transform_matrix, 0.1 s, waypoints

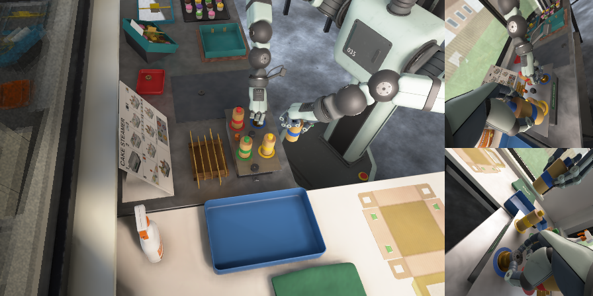R 468 -60 107, 0 -1 -100, 54 84 -1, 11, tips 14 22 91, 15 54 92, 6 38 53, -8 36 47. L 471 93 231, 1 0 -100, -47 88 -1, 28, tips 14 -19 104, 20 -60 105, 5 -59 105, -8 -36 47. Base. Camera 968 436 929, -33 -46 -82, -84 54 4
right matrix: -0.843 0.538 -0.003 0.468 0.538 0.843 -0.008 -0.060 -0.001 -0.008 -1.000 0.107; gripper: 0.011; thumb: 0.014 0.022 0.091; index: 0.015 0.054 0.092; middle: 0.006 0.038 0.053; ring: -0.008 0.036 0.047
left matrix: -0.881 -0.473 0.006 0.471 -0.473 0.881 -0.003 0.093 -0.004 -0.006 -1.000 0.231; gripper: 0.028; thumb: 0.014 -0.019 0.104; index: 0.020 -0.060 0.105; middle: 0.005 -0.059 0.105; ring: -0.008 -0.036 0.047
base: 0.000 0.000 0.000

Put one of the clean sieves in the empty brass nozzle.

right matrix: -0.843 0.538 -0.009 0.467 0.538 0.843 -0.003 -0.061 0.006 -0.008 -1.000 0.107; gripper: 0.000; thumb: 0.014 0.029 0.088; index: 0.017 0.045 0.087; ring: -0.008 0.035 0.048
left matrix: -0.881 -0.473 0.001 0.471 -0.473 0.881 -0.001 0.093 0.000 -0.001 -1.000 0.231; gripper: 0.014; thumb: 0.016 -0.046 0.095; index: 0.018 -0.045 0.101; middle: 0.005 -0.046 0.100; ring: -0.008 -0.035 0.047
base: -0.001 0.000 0.000
